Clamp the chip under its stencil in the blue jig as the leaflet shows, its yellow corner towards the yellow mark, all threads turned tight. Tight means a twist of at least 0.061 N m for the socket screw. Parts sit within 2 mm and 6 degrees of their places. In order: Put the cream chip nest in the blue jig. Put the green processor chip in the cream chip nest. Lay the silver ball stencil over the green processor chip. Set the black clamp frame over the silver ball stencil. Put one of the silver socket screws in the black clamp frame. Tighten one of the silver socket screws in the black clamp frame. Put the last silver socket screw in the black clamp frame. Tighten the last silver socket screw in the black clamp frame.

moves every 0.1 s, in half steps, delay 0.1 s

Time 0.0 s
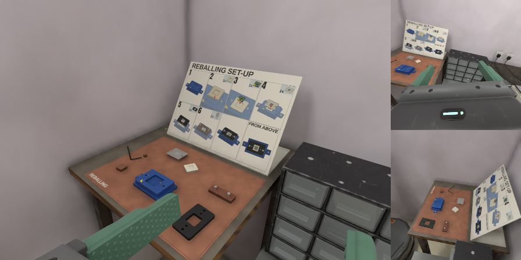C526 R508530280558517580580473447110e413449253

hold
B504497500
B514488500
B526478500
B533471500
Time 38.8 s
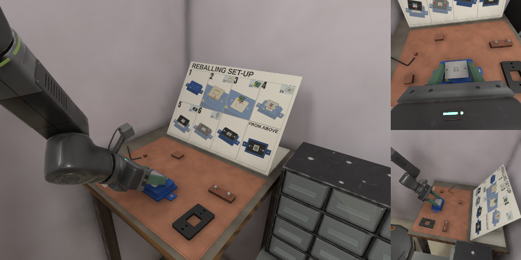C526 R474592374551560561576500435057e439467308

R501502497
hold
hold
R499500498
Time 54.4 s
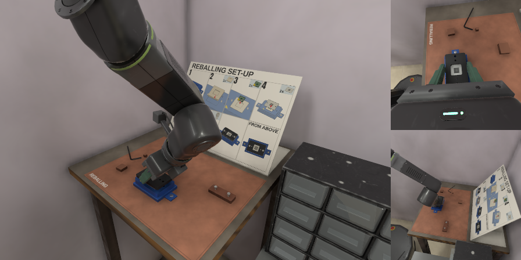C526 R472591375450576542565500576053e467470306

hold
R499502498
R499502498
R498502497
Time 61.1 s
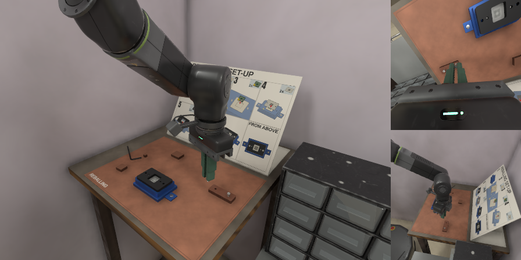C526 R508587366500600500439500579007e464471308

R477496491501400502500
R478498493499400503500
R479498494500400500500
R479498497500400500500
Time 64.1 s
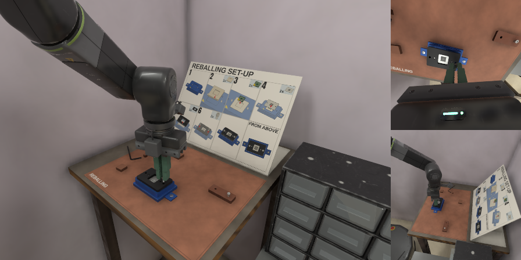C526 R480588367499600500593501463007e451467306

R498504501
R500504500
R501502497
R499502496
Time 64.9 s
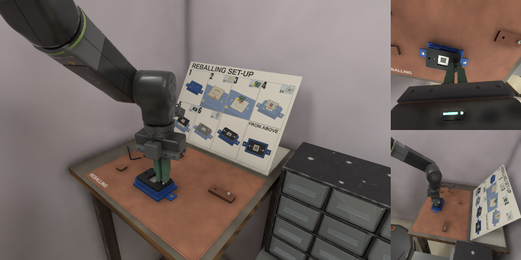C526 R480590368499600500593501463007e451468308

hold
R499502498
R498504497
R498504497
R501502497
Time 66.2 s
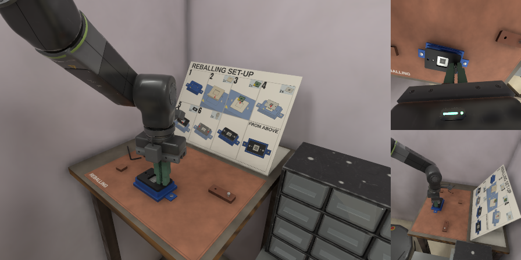C526 R480592367499600500593501463007e451468309

R499500498499560498500
R499500498502586499500
R499500498502602499500
R499500498500608500500
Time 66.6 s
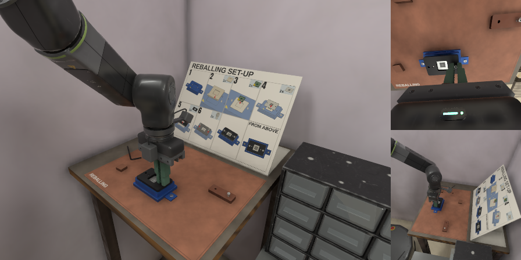C526 R480592367500600500571500430007e451468309

R499500498500608500500
R499500498500610500500
R499500498500610500500
R501500497500610500500
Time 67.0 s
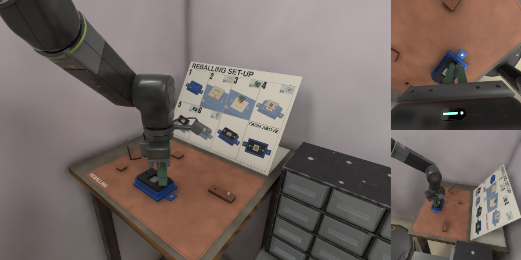C526 R480592368500600500496500400007e451468309

R501500497500608500500
R501500497502608499500
R499500498502610499500
R499500498500610500500
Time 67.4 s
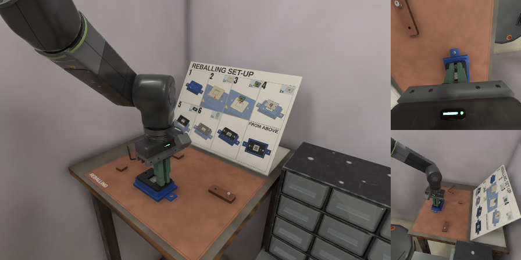C526 R480592368500600500423500436007e451468309

R499500498500610500500
R499500498500610500500
R499500498501608502500
R499500498501608502500
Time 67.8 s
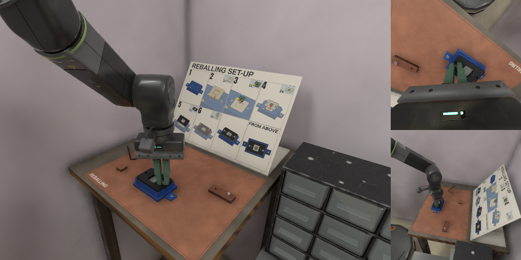C526 R480592368501600500401501514007e451468309

R499500498500610500500
R499500498502610499500
R499498498502610499500
R499498498500610500500
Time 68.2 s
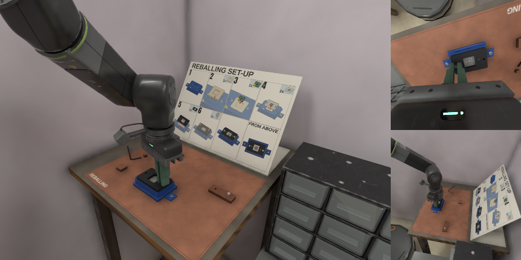C526 R480592368500600500444500583007e451468309

R499498498501608502500
R499498498502608499500
R499498498502610499500
R499498498500610500500
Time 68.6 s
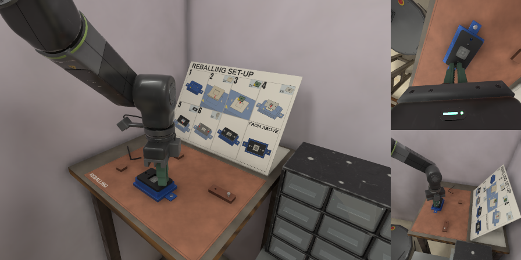C526 R480592368500600500524500597007e451468309

R499498498501610502500
R499498498502610499500
R499498498502606499500
R499498498502590499500
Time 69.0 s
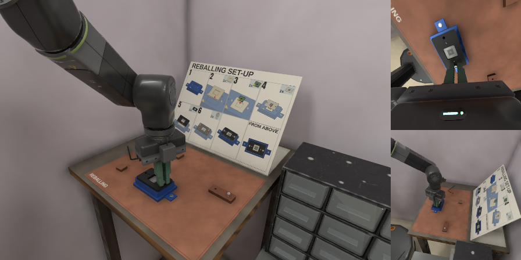C526 R480592367500600500588500547007e451468309

R499498498500572500510
R499498498500540500509
hold
hold
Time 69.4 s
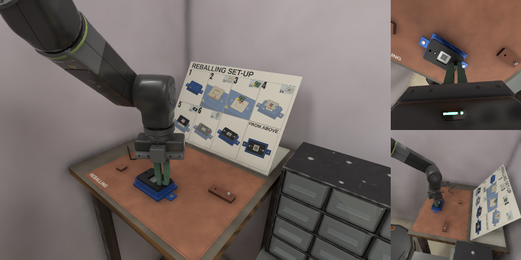C526 R480592367500600500600500495007e451468309

R499498498501500502500
hold
hold
hold
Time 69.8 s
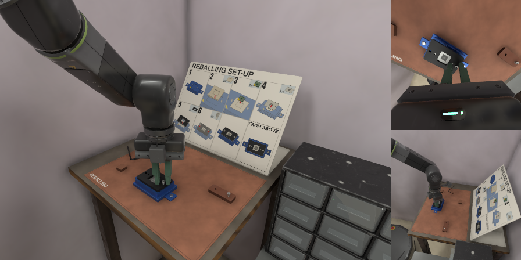C526 R480592368500600500600500495016e451468309

R501500497500472500500
R501500497500440500500
R499498498500414500500
R499498498500398500500
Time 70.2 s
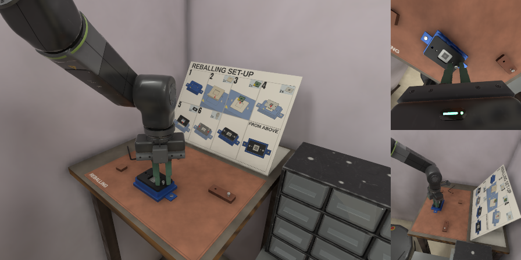C526 R480592368500600500599500517016e451468309

R501498497502392499500
R501498497500392500500
R499498498500392500500
R500498500501390502500
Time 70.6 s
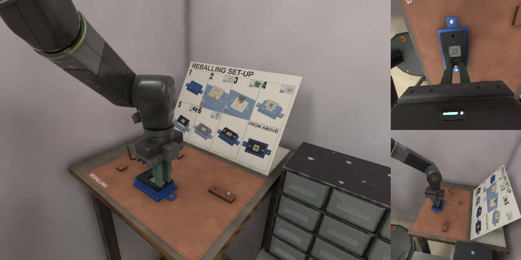C526 R480592367500600500556500583016e451468309

R501498497500390500500
R501498497500390500500
R499498498500390500500
R499498498500392500500
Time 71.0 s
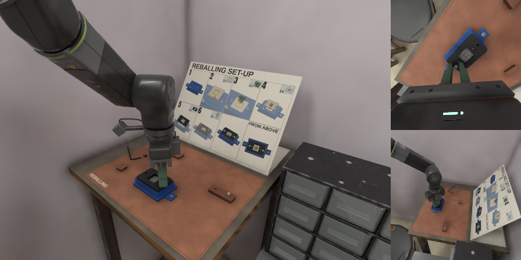C526 R480592368500600500476500597016e451468309

R499498498500392500500
R501498497500390500500
R501498497500390500500
R501498497500392500500
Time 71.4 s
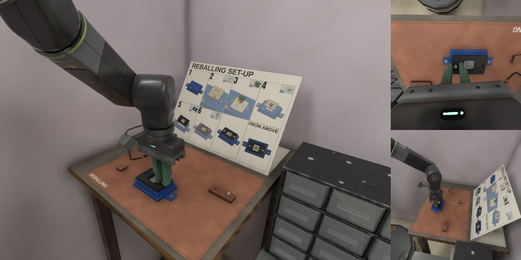C526 R480592368500600500412500547016e451468309

R499498498500392500500
R499498498500390500500
R499498498500390500500
R501498497500390500500
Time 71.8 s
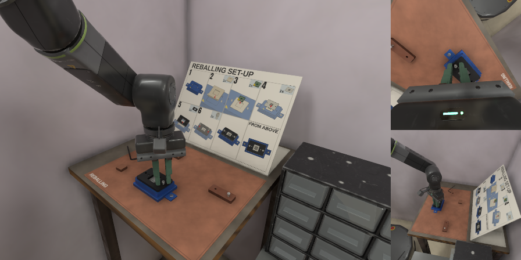C526 R480592368500600500406500467016e451468309

R501498497500390500500
R501498497500392500500
R499498498500392500500
R499498498500390500500
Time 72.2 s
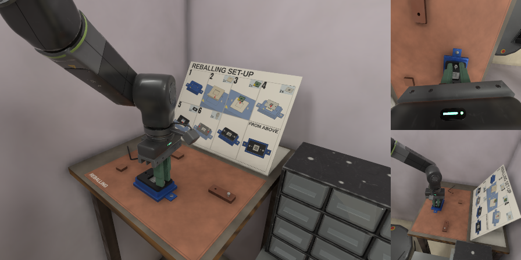C526 R480592368500600500462500408016e451468309

R501498497500390500500
R501498497500390500500
R499498498501392502500
R499498498501394502500
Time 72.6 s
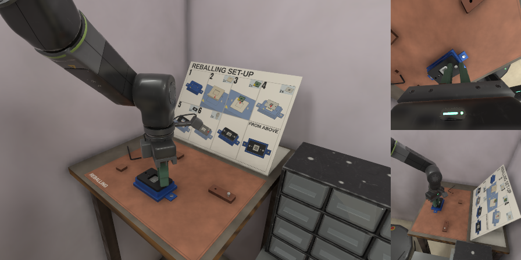C526 R480592368500600499543499410016e451468309

R501498497502408499500
R501500497502428499484
R499500498500462500500
hold
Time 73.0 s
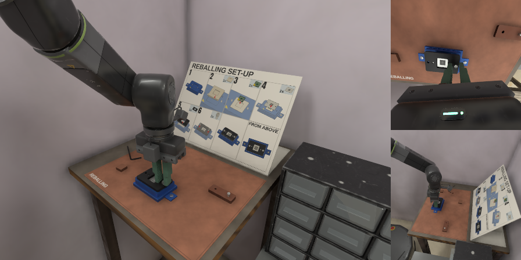C526 R480592368500600500591500458016e451468308

R501498497500502500500
R501498497500508500500
R499498498500528500500
R499498498500554500500
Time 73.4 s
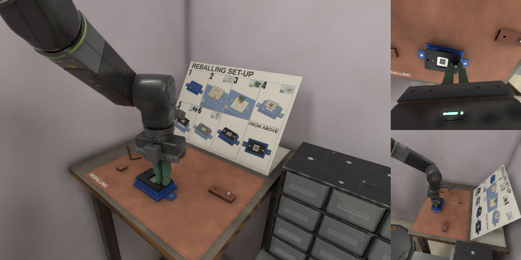C526 R480592368500600500592500460007e451468309

R499498498500580500500
R499498498500600500500
R499500498502608499500
R499502498502608499500
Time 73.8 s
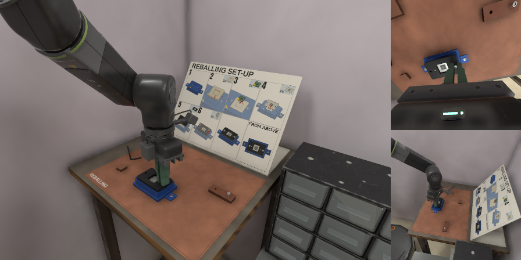C526 R480592368500600500555500417007e451468309

R499504498500608500500
R499504498500610500500
R499506498500610500500
R499506498500610500500
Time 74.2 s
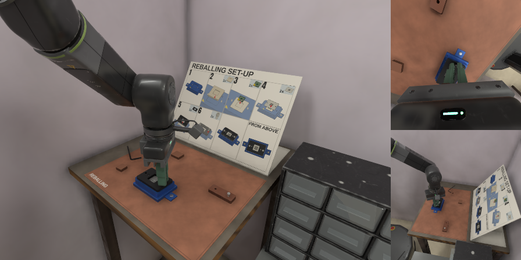C526 R480592368501600500475500403007e451468309

R499506498501610502500
R499506498501608502500
R499506498500608500500
R499506498500610500500
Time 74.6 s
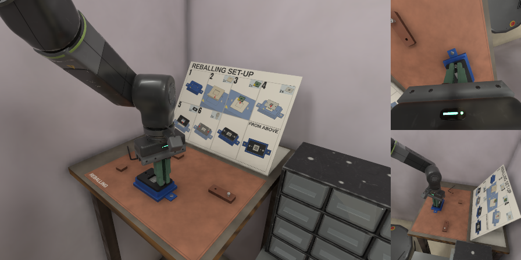C526 R480592368500600501412501453007e451468309

R499506498500610500500
R499506498501610502500
R499506498501610502500
R499506498500610500500
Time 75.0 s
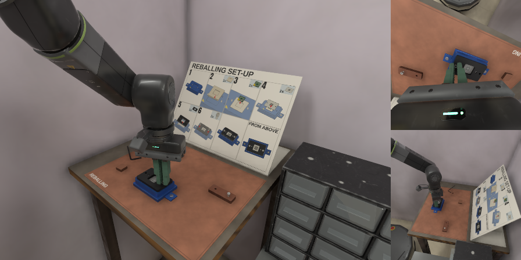C526 R480592368501600500406500535007e451468309

R499506498500608500500
R499506498500608500500
R499506498501610502500
R499506498501610502500
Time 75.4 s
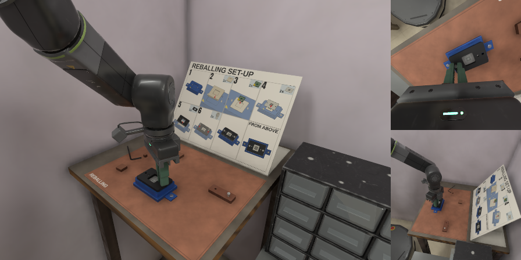C526 R480592368501600500462500593007e451468309

R499506498500610500500
R499504498500610500500
R499504498500608500500
R499504498500608500500
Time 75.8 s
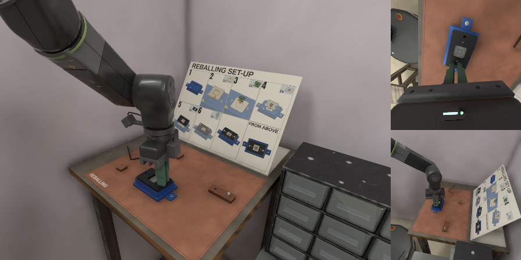C526 R480592368500600500544500590007e451468309

R499504498500610500500
R499502498502608499500
R499500498502592499500
R499498498500570500510
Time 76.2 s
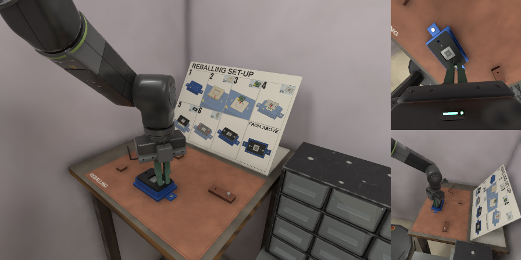C526 R480592368500600500596500528007e451468309

R499498498500540500509
hold
hold
hold
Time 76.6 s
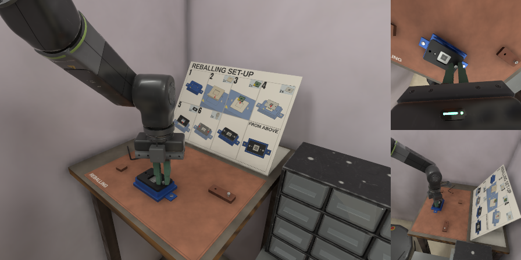C526 R480592368501600500600499494016e451468309

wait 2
R501498497
hold
R502498496
hold
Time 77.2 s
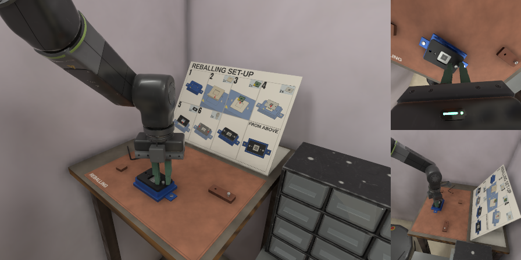C526 R480592368500600500600500495016e451468309

hold
R499498498
hold
R499498498501486502500
R501498497501458502500
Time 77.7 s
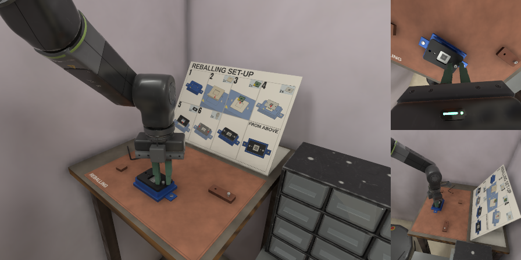C526 R480592367500600500600500497016e451468309

R501498497500428500500
R499498498500406500500
R499500498500396500500
R501500497500392500500
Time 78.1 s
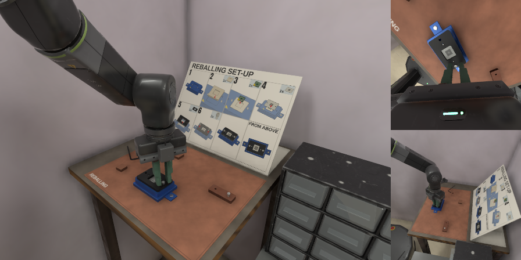C526 R480592368500600500585500553016e451468309

R501498497500390500500
R499498498500390500500
R499498498501390502500
R501498497501390502500
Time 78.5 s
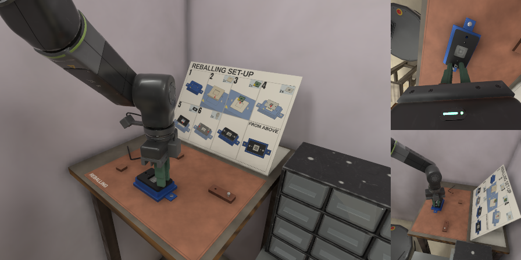C526 R480592367500600500518500598016e451468309

R501498497500392500500
R499500498500392500500
R499500498500390500500
R501498497500390500500
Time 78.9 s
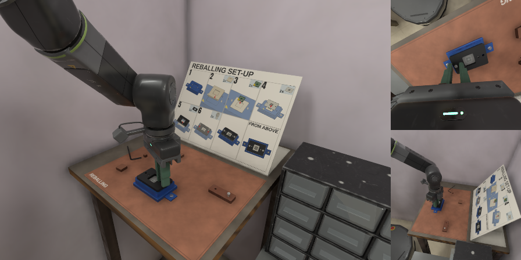C526 R480592368500600500439500579016e451468309

R501498497500390500500
R499498498500392500500
R499498498500392500500
R501498497500390500500
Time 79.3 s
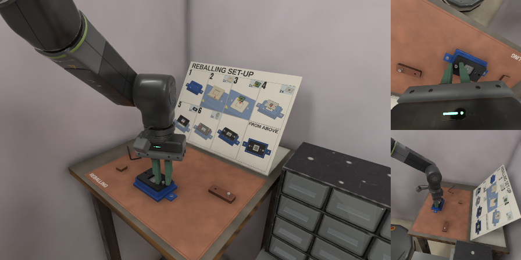C526 R480592367500600500400500508016e451468309

R501498497500390500500
R501498497500390500500
R499498498500390500500
R499498498500392500500
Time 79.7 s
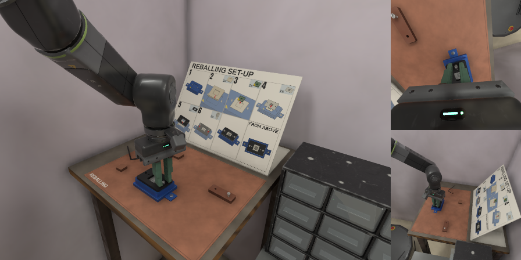C526 R480592367500600500428500431016e451468309

R499500498500392500500
R501500497501390502500
R501498497501390502500
R501498497500392500500
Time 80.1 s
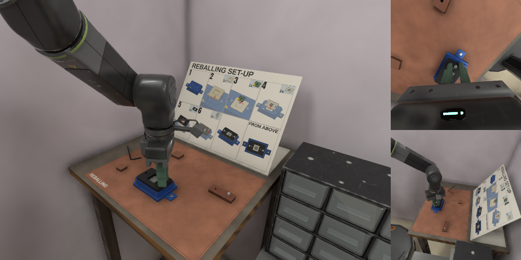C526 R480592367500600500503500400016e451468309

R499498498502390499500
R499498498500390500500
R501498497500400500500
R499500498500418500500
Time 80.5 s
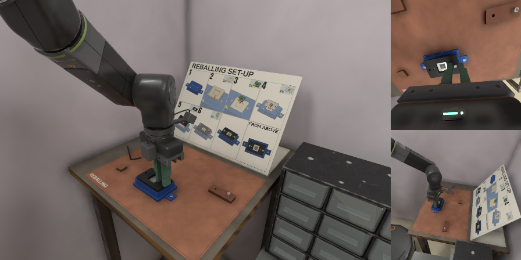C526 R480592367500600500575500434016e451468309

R499498498500446500484
hold
R501498497
R501498497501504502500
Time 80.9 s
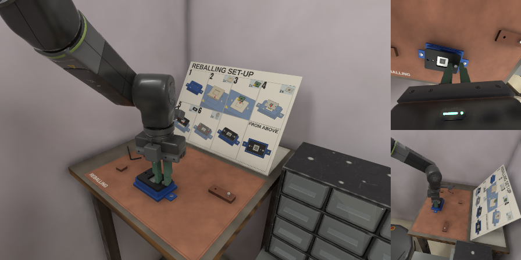C526 R480592367500600500593499462013e451468309

R501498497500518500500
R501498497500540500500
R501498497500566500500
R499500496500590500500
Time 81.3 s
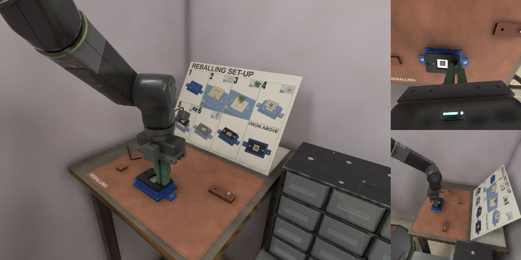C526 R480592368500600500582500443006e451468309

R499500496499604498500
R499502496499610498500
R501504497500610500500
R501506497500610500500
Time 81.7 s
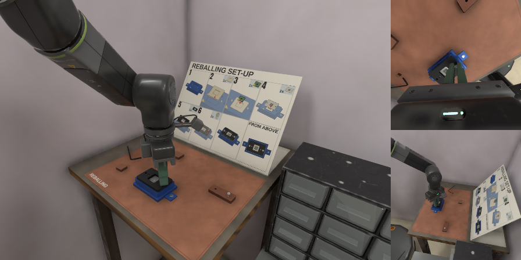C526 R480592368500600500517500401006e451468309

R501506497500610500500
R501506497500608500500
R501506497500608500500
R501506497500610500500
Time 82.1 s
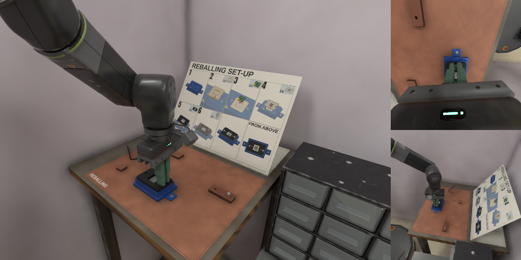C526 R480592367500600501438501421006e451468309

R501506497500610500500
R501506497500610500500
R501506497500610500500
R501506497500608500500
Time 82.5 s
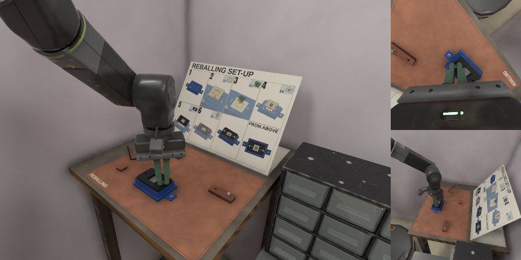C526 R480592367500600501400500494006e451468309

R501506497500608500500
R502506499500610500500
R502506499500610500500
R502506499500610500500
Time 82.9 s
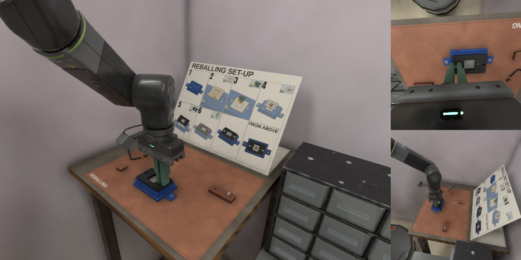C526 R480592367500600500428500570006e451468309

R502506499500610500500
R502506499500608500500
R502506496500608500500
R502506496500610500500
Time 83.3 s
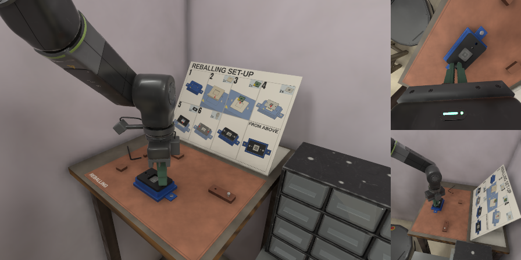C526 R480592368500600500503500600006e451468309

R502506496500610500500
R502506496500610500500
R502506496499610498500
R502504496499610498500
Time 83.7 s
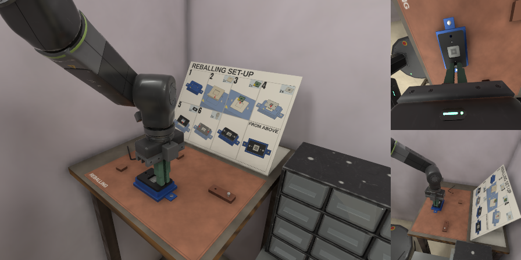C526 R480592368500600500577500564006e451468309

R502502496500600500500
R502500496500582500500
R502500496499556498510
R502498496499524498500
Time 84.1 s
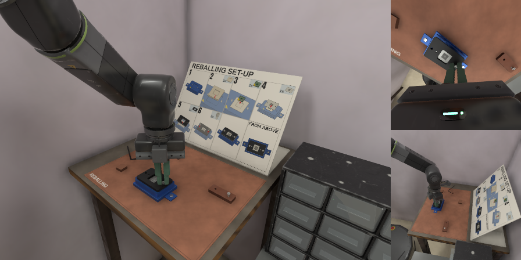C526 R480592368500600501600500501006e451468309

hold
R502498496500500500500
R501498497
hold
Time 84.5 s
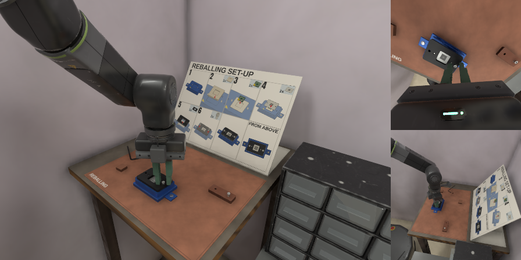C526 R481592367500600500600500494016e451468308

R499500498
hold
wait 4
R497498499
hold
